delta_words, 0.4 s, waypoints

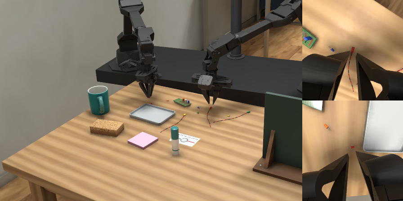R -64 750 1631, -3 100 -7, -32 -8 -94, 16. L 178 760 1548, -5 100 2, 92 5 -39, 15. Camera 791, -3 43 90, 100 7 0

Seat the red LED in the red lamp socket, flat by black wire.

R right 1 down 6 near 3 tipaway 2 ccw 24 tipleft 1 L left 3 down 16 tipaway 0
